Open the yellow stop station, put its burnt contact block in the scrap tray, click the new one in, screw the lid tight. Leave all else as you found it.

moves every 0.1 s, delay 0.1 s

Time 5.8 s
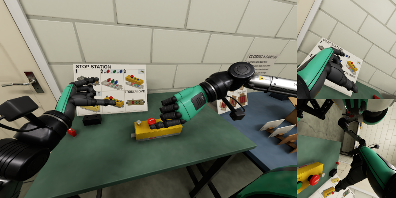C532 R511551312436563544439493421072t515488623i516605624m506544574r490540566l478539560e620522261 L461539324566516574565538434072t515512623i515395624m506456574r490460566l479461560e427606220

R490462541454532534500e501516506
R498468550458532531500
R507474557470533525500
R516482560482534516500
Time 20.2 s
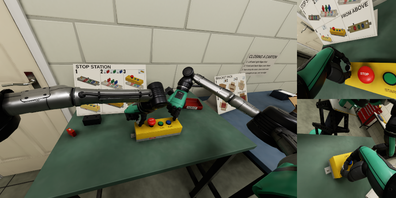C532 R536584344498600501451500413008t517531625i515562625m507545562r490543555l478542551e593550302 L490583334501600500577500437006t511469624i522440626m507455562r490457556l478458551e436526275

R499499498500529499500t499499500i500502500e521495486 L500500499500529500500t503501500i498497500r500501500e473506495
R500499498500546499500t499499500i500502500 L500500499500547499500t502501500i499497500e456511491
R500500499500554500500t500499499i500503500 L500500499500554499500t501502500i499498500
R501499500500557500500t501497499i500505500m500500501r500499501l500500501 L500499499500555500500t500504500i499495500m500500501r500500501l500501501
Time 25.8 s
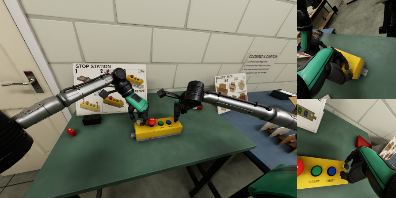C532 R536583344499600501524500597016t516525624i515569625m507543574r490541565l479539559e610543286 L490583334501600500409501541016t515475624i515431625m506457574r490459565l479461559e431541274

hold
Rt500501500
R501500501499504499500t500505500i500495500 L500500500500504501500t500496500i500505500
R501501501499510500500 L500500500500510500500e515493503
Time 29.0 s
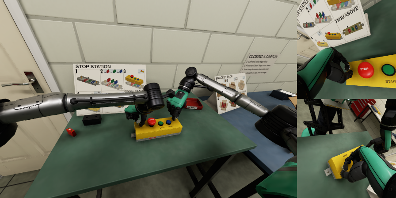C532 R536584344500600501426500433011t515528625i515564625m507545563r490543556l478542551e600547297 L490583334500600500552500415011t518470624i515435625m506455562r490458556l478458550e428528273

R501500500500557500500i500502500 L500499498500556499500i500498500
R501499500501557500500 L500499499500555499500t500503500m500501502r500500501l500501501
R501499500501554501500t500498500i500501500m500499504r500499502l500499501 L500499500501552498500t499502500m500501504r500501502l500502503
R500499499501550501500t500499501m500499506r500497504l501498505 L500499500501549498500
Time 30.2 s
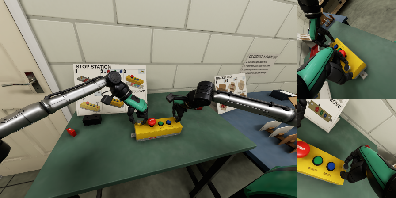C532 R536584344499600499498501600013t515527625i515567626m506543574r490540566l478539559e614540280 L490583334500600500401500515014t516474624i515433625m506457573r490460565l478461559e422543272

R500499500500525499500t500504499i501493498m500500499r500500499 L500499500500525500500t500497500i500504500
R500499498500513499500t501513496i502486495m500500497r500500497l501501498 L499499499500513501500
Rt502519493i503481492 Lt501489497i502511496m500500498r500499498l501500499
R500499499500485499500t502519493i503480492m500500497r500500497l501500497 L500500499500485501500t501481494i503519493m500500497r500500497l501499497
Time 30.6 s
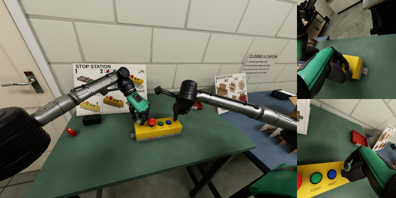C532 R536584344499600501540500592008t515531624i516563626m506544573r490540565l479539559e607545290 L490583334501600500417501555010t515471624i515436626m506456574r490460566l478461559e438540276

R500499500500465499500t503520492i504478491m500500497r500500497l500500498 L499500500500464501500t502478492i503521491e451504489
R500498499500452500500t502522492m500500497l500500498 L499499499501452500500t502477492i503521492m500500497r500500497
R500498499500446500500m500500497r500500497l500500498 L499499499501447500500t502478492m500500497r500500497l500500498
R499499499500447500500t501521492i502478491m500500497r500500497l501501498 L499499499500447499500m500500497l500500498e455489480
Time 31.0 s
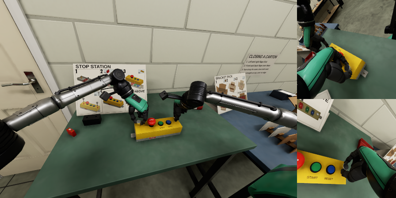C532 R536584344500600500499500600006t516532624i517563625m506544569r490540562l479540556e614540281 L490583334499600500401499516007t515469624i515438625m507456571r490460563l479460556e422541272

R499498499500450501500 L499500499500450499500m500500497r500500497l500500498
R499498499500453502500t503520492m500500497r500501497l500501498 L499500498500453499500m500500497l500499498
R500498500501454501500 L499500498500455499500i504522491m500500497r500499497l500499498
R500498500501454501500m500500497l500500498 L499500498500455500500
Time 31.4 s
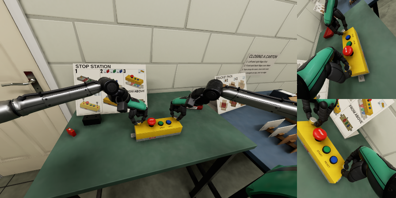C532 R536584344501600499432501573006t515532624i515563625m506544566r490540559l479541554e618535272 L490583334499600500416499446006t515468623i515437625m507456567r490460559l479460554e408535265

R499498499500453501500 L500501498500452501500m500500497l500499498e505490502
R499498499500451500500m500501498r500501499l500501498 L500501498500450501500t504480493r499499498
R499498499500448500500 L499500499500447500500
R499498499500445500500e473517537 L499500499501445501500m500499499r499499499
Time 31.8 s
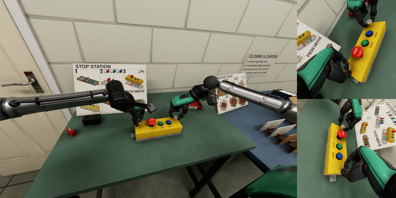C532 R536584344500600500401500512006t517532623i515563625m507544563r490541557l479541552e614540280 L490583334500600499470499404006t514468623i516437625m507456564r490459557l478458552e410529265

R499498498500444500500t501521493r499502499 L499500499501444501500
R499498498500444499500 L500500499500444501500r500498499
R499498498500447499500 L500500499500446501500
R499498499500452499500t501519493i503482493 L499500499500452502500t502482494i503519494
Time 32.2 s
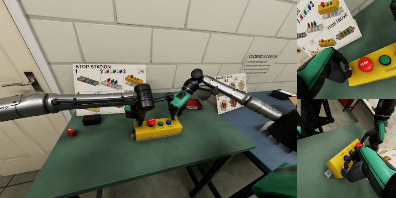C532 R536584344499600501423500436007t516531624i515562625m507545563r490543556l478542551e601547296 L490583334501600500549499413007t516468624i516438625m507455563r490458556l478458551e426527272

Rt500509498i501493498 Lt501492498i501508498r500501500
R499498499500502499500t499500500i500501500 L500500499500501501500t500500499i500499500
R499498498500528499500t499499500i500501500e519494487 L499500499500527500500t500501500i499498500
R500499499500545499500t500499500i500502500 L499500499500545500500t500501500i500498500
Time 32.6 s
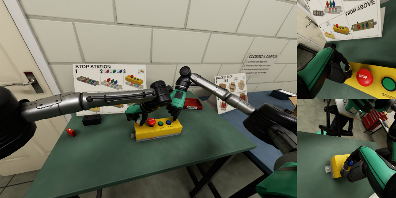C532 R536584344499600500452500412009t516530624i515562625m507545563r490543556l478542551e593549302 L490583334500600500578500437009t516470624i516437625m507455563r490458556l478458551e436529275

R501499499500554499500t501499499i500503500 L500500498500553499500t500502500i500498500e453498486
R501499499500556500500t501498499i500504500 L500500498500556499500t500502500i500497500
R500499500501557501500 L500499498500557499500e456506481
R500500500501557501500t500498500m500500501r500499501 L500499499501556499500
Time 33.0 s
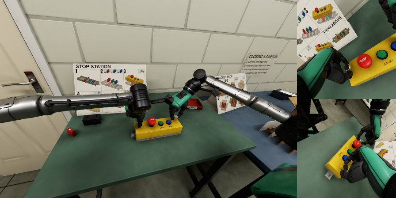C532 R536583344501600500406501466013t516527624i515565625m507545563r490543556l478542551e607544289 L490583334499600499516499401013t516472624i516434625m507455563r490458556l478458551e418529270

R501500500500553501500i500501500m500499505r500498503l500499501 L500498500501552498500e475507486
R501500500500548501500t499499501m500498507r501497504l501498505 L500499500500548498500i500501500
R501500500501545500500i500501501m500498508r500499506l500498504 L500499501501546499500
R500500500501545500500m500500505r500499504l501499506 L500500501501545499500
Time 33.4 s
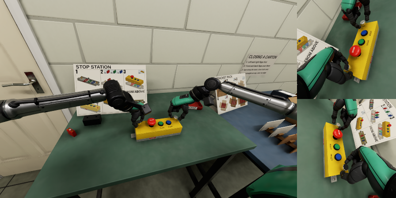C532 R536584344500600499409500542015t516525624i515568625m507544567r490541558l478541552e617537275 L490583334499600499443499418014t516473624i516432625m507455563r490458556l478458551e408532265

R500499500501545500500i500501500m500501504r500500503 L500499501500545499500
R500500500501547500500m500500502r500500502l501499504 L500499501499547499500t500501500m500501503r500501502l500501502
R500500500501549500500m500500502r500500502l500500502 L500500501500549499500t500502500i500499500m500501506r500501506l501502503e530510516
R499499500501552500500r500500502 L500500501500552499500t499502500r500501506l501503504
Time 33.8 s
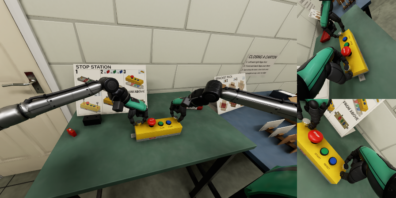C532 R536584344500600499455501590016t515525624i516569625m507543573r490540563l479539558e618536273 L490583334499600500404499472014t516473624i516433625m507455563r490458556l478459552e412542267

R500499501501554499500r500500502l500500501e475524541 L500499501500554500500i499498500m499500506r500501504l501501505e555495521
R500499501501541499500r500500502 L501500500500541500500m500500502r500500502
R500499500501520499500 L500499500500519500500m500500502r500500502l500500503
Lm500500502r500500502
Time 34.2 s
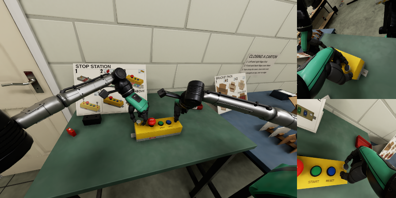C532 R536583344499600501524500597016t515525624i516569625m507543574r490540565l479539560e610543286 L490583334501600500409501541016t515475624i515431625m506456570r490460562l479461557e431540274

Lr500500502l500500502
Rt500501500 L500500499t500501500m500500503r500500502
R500500500499503499500t500505500i500496500 L501501500501504501500t500496500i500505500r500500502
R500500501499510500500 L501501501500510501500m500500502
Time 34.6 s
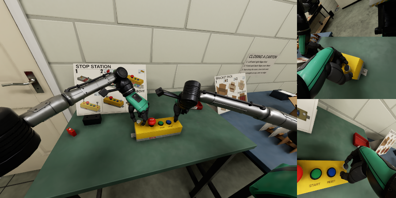C532 R536583344499600501529499596016t515525624i516569625m507543574r490540566l479539560e609544288 L490583334501600500411501545017t515475624i515431625m506456572r490460565l478461559e433540275

R499499500500511500500t500505500 L501500501500511500500i500505500e518494503
R500499500500506500500t500504500i500496500 L500499500500507500500t500497500i501505500
R500500499500503500500i500496500 Lt500497500
Rt500505498i500495498r500500499l500500499 L499499499500501500500i500501500
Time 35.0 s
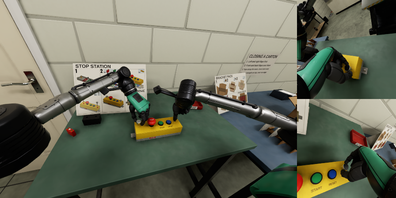C532 R536583344499600500540500592009t515530625i516566625m507543574r490540566l479539560e606545290 L491583334500600500417500556010t515471624i515436626m507457574r490460566l478461560e438539276

R500500500500489499500t501514495i502486495m500500498r500500497l500500497 L500500500500489500500t500496499i500506498
R500500500500470500500t502522492i504478492m500500497l501500497 L500500500500470500500t501488496i502515495m500500497r500500497l500500498e457501491
R500499499500455500500t502522492i504479492r500500497 L499500499500455500500t502479493i504523491l501500497
R500499499500447500500t502523492m500500497r500500497l501501497 L499499498500447500500t503478492i504523491m500500497r500500497e442493479
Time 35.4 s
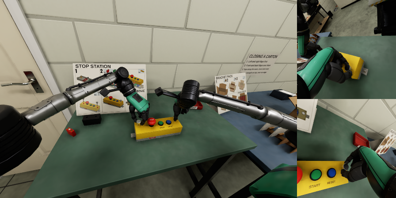C532 R536584344500600500523500597006t516532624i516563625m507543572r490540564l479539558e610543286 L491583334500600500408500539008t515470624i515437625m507456574r490460566l478461559e430539274

R499499499500446500500t502522492i502479492m500500497 L499499498500447499500i504523491m500500497r500500497l501499497
R499499499500450501500m500500497r500500497 L499500498500450499500t505478492m500500497r500500497
R499499500501453502500m500500497r500500497l500500498 L499500498500453499500m500500497l500500498e477471485
R500499500501456502500 L500500498500456500500m500500497r500500497l500500498
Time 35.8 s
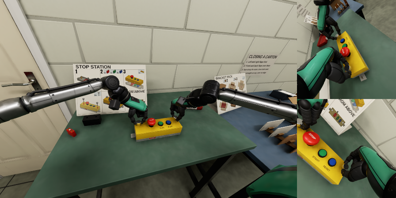C532 R536584344501600499450501586006t515533624i517563625m507543569r490540561l479540555e617536273 L490583334499600500406499466007t513468623i515438625m507456570r490460561l479460556e411535267

R500499500500458501500m500500497r500501497l500500498 L500500498500457500500
R499499500500458500500 L499500498500458500500t506479493m500500497r500499497l500499498
R499499499500457500500 L499501498500458500500e510485502
R499499499500456500500t503522491m500501498r499501499l500501499 L500501498500456501500m500500497l500499498e516496508
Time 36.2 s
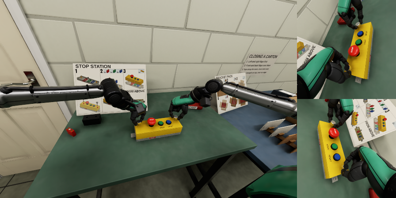C532 R536583344500600500408500539006t515532624i517563625m507543565r490541557l479540552e617537275 L490583334500600500445500416006t513468623i515438625m507456567r490460559l479460553e410520263

R498499499500452500500 L500501498500452501500
R498499499500447500500e472516537 L500501498500447501500t505480493m500499498r499499499
R499499499500444500500t504523491m500501499r500502499l500501499 L500501498500444501500
R499499499500444500500 L500500499500444501500
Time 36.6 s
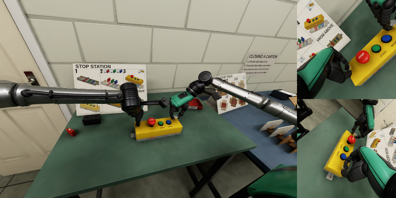C532 R536584344500600501405500470007t515532624i517562625m507544563r490541557l478541552e608544288 L490583334501600500512500401007t515468624i515438625m507456564r490459557l478459552e419517268

R498499498500448499500 L500500499500447501500r500499499e544523518
R498499498500454498500t503519494i502484495e467502526 L501500499500454501500t503483494i503519493e536538517
R499499498500477498500t500508498i500494498 L500500499500477501500t501493498i501507498
R499499499500504499500t499500500i500501500r500499500 L500500499500503501500t501500500i500499500r500501500
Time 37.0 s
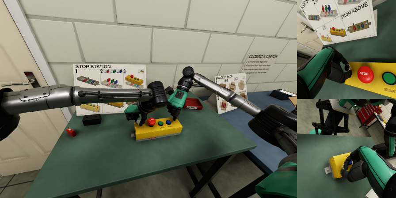C532 R536584344499600501451500413008t517531624i517561625m507545563r490543556l478542551e593548301 L490583334501600500577499437007t515469624i515438625m507455563r490458556l478459551e436525274

R500499498500529499500t498500500i500502500 L500500498500529501500t501501500i500498500e474505496
R500499499500546499500t499499499i500503500 L500500499500547500500t500501500i500498500e456511491
R500499500500555499500t500500499i500503500 L500500499500554499500t500502500i500499500
R500499499500557500500t501499499i500503500 L500499499500555499500t500504500i500497500
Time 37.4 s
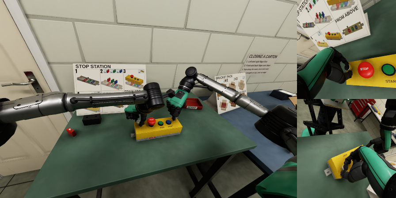C532 R536583344500600500426500433012t514528624i517564625m507545563r490542556l478542551e600547297 L490583334500600500552500415010t516470624i515435625m507455563r490459556l478459551e427529273

R501500499500557501500i500501500 L500499498500556499500e459507482
R502499500501556501500 L500499498500556499500
R501499500501553501500 L500499500501552498500
R500499500501549501500t500498500i499501500m500499505r500500503l500498504 L500499501500548498500
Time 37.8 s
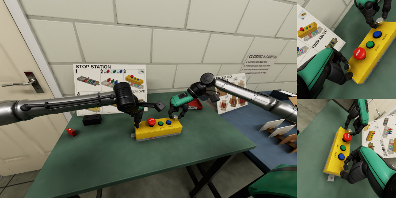C532 R536584344501600500400501509014t515527624i517566625m507545563r490542556l478542551e613540281 L490583334499600499472499404016t516474624i515432626m507455563r490459556l478459551e410532266

R500500500501547500500t500498501i499502501m500499506r500499504l500499503 L499499501500547499500m500501502r500500502l500501501
R501500500501547500500m500500506r500498508l501498506 L500499501500546499500m500501506r500501505l500501503
R500500499500547500500i499502501m500500506 L500500501500546499500i500499500r500501505
R500499500501549500500m499499505l500500503 L500500501500549499500t500501501m499500506l501502504e524512513
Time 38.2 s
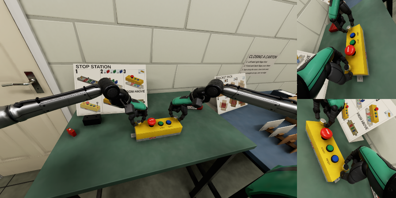C532 R536584344500600500431501572016t515525624i516568626m507544568r490541560l478540554e618535272 L490583334499600500417499444015t516474624i515432625m507456565r490459558l478459552e408540265

R500499501501551500500t500503500i500497500m499499505r500500503l500500503 L500500501500551499500t500500501i500503500m499500507r500500506l501501506
R500499501501553500500t500506500i500493500 L501499501500552500500t499496501i500505500e546500520
R500500500501553499500e474522541 L501500500499553500500t500494500i500506500e557491520
R500499500501541499500t500505500i500498499 L500499500500541500500t499494500i500505500m500500501
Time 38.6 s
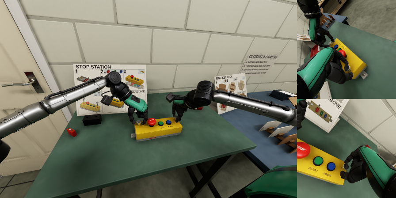C532 R536584344499600499498501600013t515527624i515566626m506543574r490540566l478539559e614540280 L490583334500600501401500515014t515474625i515433626m506457573r490460565l479461559e422543272

R500498500501525499500t500503499i501493498m500500499 L500499500500525500500t500494499i500506499e535489508
R500499498500513499500t501511496i502486495m500500497r500500498l501500498 L500498499500513501500t501486496i502514496m500500497r500500497l500500498
Rt502519493i503479492r500500497 L500499499t502478492i504522492
R500499499500485499500t502521492i504475490m500500497l501500497 L500500500500485501500t502480493i504520493m500500497r500500497l501500497
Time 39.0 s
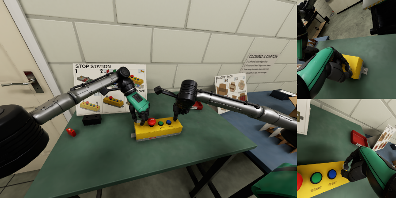C532 R536583344499600501540500592008t515531624i516564626m506543573r490540566l479539559e607545290 L491583334501600500417501555008t515470625i515437626m506457574r490460566l479461559e438539276

R500499499500465499500m500500497r500500497 L499499499500464501500i503519493m500500497r500500497l501499497
R500499499500452499500t502521492i504477491m500500497r500500497l500500498 L499499498501451501500t501482494i502518493m500500497r500500497
R500499499500446500500m500500497l500500498 L499499498500447500500i501517494m500500497r500500497l500500498
R501499499500447501500m500500497r500500497l500500498 L500499499500448499500t503484495i502516495m500500497r500500497l500500498
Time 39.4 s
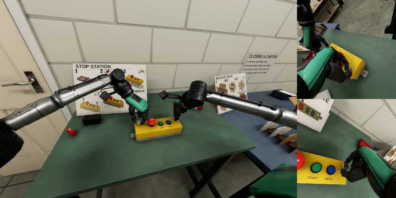C532 R536584344500600500499500600006t516532624i515562625m506544570r490540562l479539556e614540281 L491583334499600500401499516007t514469624i516438626m506456570r490460562l479460556e422541272

R501498499500451501500 L500500499500451499500t504485495i502515495m500500497l500500498
R500498499501453501500m500500497r500501497l500501498 L499500499501453499500t504486496i502514496m500500497r500499497l500499498e477474486
R500499500501454501500 L499500498501454500500t503487497i502513496m500500497l500499498
R500499500500454501500m500500497r500501498l500501498 L500500498500454500500t503488497i502512496m500500497l500499498e499477497
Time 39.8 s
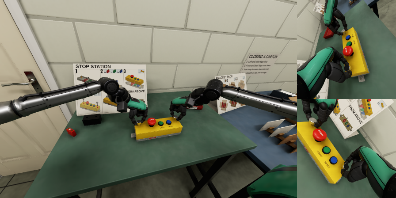C532 R536584343501600500432501573006t516532623i515562625m506544567r490540559l479540554e618535272 L491583334500600500416500446007t515469624i515438626m506456566r490460559l479460553e408535265

R500499500500452500500 L500501498500453500500t502490497i502512496m500499498r500499498e506493503
R500499500500450500500m500501498r499501498l500501498 L500500498500450500500t502494498i501509497l500499499
R499499500500448500500 L500500499500447501500r499498500
R499499499500446500500e473516537 L500500499500445501500t502490498i502515496
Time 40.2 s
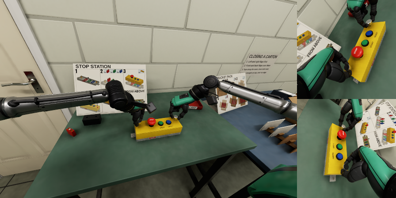C532 R536583344500600500401500512006t516532624i515562625m506544564r490541557l478541552e614540280 L490583334501600500471500404007t515468624i515436626m506455563r490458556l478459551e410528265

R499499499500444500500t500522492r500502499 L500500499500444501500t503483495i504521493m500500501l501500501
R499499499500444500500 L500500500501444501500t503477492i504526490
R499499499500447499500 L500500499501447501500t503479492i504523491m500499500r500500499
R498499499500452499500t499519494i503481493e466504527 L500500499500452501500t502483494i502518494m500500499l500500499
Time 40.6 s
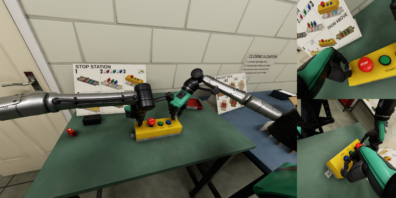C532 R536584344499600501423499436007t517531624i515561625m506545563r490543556l478542551e601547296 L490583334501600500549499413007t515468625i516438625m506455564r489457557l479458552e426527272

Rt500508498i501492498 Lt501493498i502507498r500500499
R498498499500501499500t500500499i500501500r500499500 L500499499500501501500t500501500i500499500m500501500r500500501l499500500
R499499499500527499500t500499500i500501500 L500499499500527501500m500500501r500500501l500500501
R499499499500546499500t500499500i500502500 L499500499500545500500t500502500i500499500
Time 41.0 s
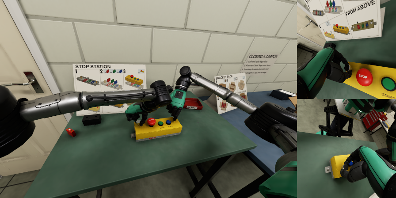C532 R536583344499600500452499412009t517529624i515562625m506545563r490543556l478542551e593547302 L490583334500600500578500437008t515469624i516436626m506455563r490457557l478458551e436528275

R501499500500555499500t500499500i500503500 L499500498500553500500t499502500i500498500
R501499500500556500500t501498500i500504500 L500499498500556499500t500505500i500496500e453502483
R501499500500556500500 L501499499500556499500i500495500m500502504r500500502l500500501
R501500500501557500500 L500499499500556499500m500501504r500503504l501502503e465509483
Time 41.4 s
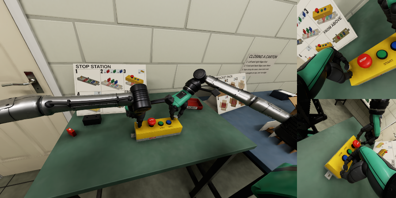C532 R536583344500600500406500466013t516526624i515565625m506545563r490542556l478542551e607544290 L491583334499600499516499401013t515472625i516433626m506455564r490457557l478458552e418528270

R501500500501553500500t499499500i500502500m500499505r500498503l501498502 L499499500501553499500t500501500i500499500m500500506r500503504e473507485
R501499499501548501500m500498507r500499506l501498505 L499498501501548498500m500500506r500501503l501502505
R500500499501546501500t498500500m500498508r500499505l500499504 L500499501500545498500m500500506r500500502
R500500500501545501500t499500500i500501500m500500504l500499503 L500499501500544499500m500501503r500500502l500501504
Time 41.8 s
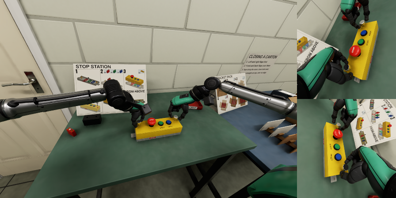C532 R536583344501600500409501542015t516525624i515568625m506543567r490541558l479540553e617537275 L491583334499600500442499418017t515475625i516430626m506456570r490460562l479460555e408532265

R500500500501545500500m500501504r500501504l500500503 L500500501500545499500m500500502r500501503l500500502
R500500500500547500500m500500502l500500503 L500500501500547499500r500500502e520518511
R500499500500549500500m500500502l500501503 L500500501500549499500r500500502e530509516
R500499501501552500500m500501502r500500502l500500502 L500499501500552500500l501500501
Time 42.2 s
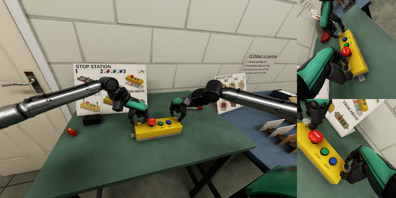C532 R536584343500600499455501589016t515525624i516569625m506543572r490541563l478539557e618536273 L490583334499600500404499472017t515475625i516431626m506457574r490460565l478461559e412541267

R500499501501554499500r500499501e475522541 L500500501500554500500e556498521
R500499500501542499500 L501499501500541500500
R500498500501520499500r500499501l501500501 L500499500500519500500
hold
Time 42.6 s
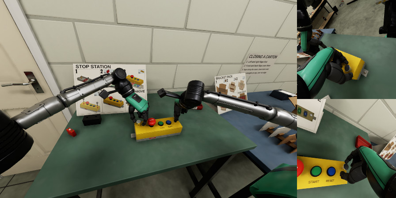C532 R536583344499600501525500597016t515525624i516569625m506544574r490541565l478539559e610543286 L491583334501600500409501541017t515475625i516431626m506457574r490460566l479461560e431541274

R499499499
Ri500501500 Lt500499500i500501500
R500500500499504499500t500504500i500496500 L500500500500504501500t500494500i500506500
R500500500499510499500 L501500500500510500500e515493504
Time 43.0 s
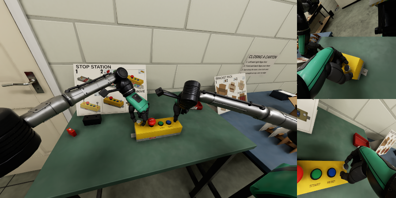C532 R536583344499600501529499596017t515525624i516569625m506544574r490540566l479539560e609544288 L490583334500600500411500545017t515475625i516431626m506457574r490460566l479461560e433541275

R500500500500510500500t499504500i499496500 L501499500500511500500t500495500i500506500
R500500500500506500500t500504500i500496500 L500499501500507500500t500497499i500504499
R500500499500503500500i500496500 Lt500489497i501511497m500500498r500500498l500500498e506495501
Ri500497499 L500500500500501500500t501481493i503519493m500500497r500500497l500500497
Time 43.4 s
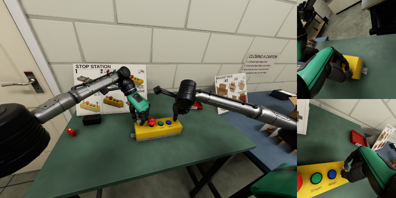C532 R536583344500600500540500592010t515529624i515566625m506544574r490540566l479539560e606545290 L491583334500600500417500556009t516471625i516436626m506457574r490460566l479461560e438538276

R500500499500489500500t501510497i502489496m500500498r500500498l500500498 L499500500501489501500t502477492i504522491m500500497
R500500500500470500500t502518494i503480493m500500497r500500497 L500500499500470501500t502478492m500500497r500500497l501500497
R500499499500455500500t502521492i504478492l501500497 L499499499500455500500t502477492i503523491m500500497r500500497
R500499499500447500500t501522492m500500497r500500497 L499499499500447499500m500500497l501499498
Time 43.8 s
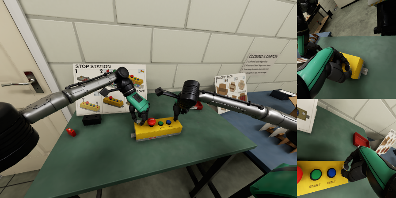C532 R536584344500600500522500597007t516531624i516563625m506544573r490540564l479539558e610543286 L490583334499600500408499539007t515469624i518438625m507457571r490460563l479461557e430538274

R500499499500447500500i503478492m500500497r500500497l501500497 L499499499500447499500t505476492m500500497r500500497l500500498
R500499500500450501500m500500497 L500499498500450499500t508477492m500500497l500500498e465478481
R500499500500453501500m500500497r500500497l500500498 L500500499501453500500
R500499500501456502500t502521492m500500497r500500497l500500498 L500500499501455500500t511480493i498520492m500500497r500499498l500499498
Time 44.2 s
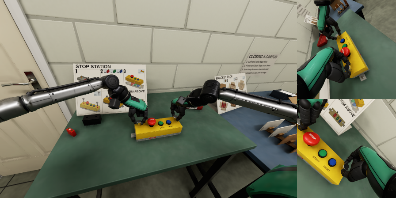C532 R536584344501600499449501586006t515532624i515563625m506544569r490540561l479540555e618536273 L490583334499600500406499466005t511467624i521439625m507457567r490460559l479461554e411534267

R500499500501458501500 L500500498500457499500t510482494i497518493
R499499500500458501500m500500497r500501497l500501498 L499500498500458500500t511483494i498517493m500499498l500499498
R499499500500457500500 L499501499500458501500t509484495i499516494m500499498r500499499l500499499e511483502
R499499499500456500500 L500501499500457501500t506486496i501515495l500499499e517494508
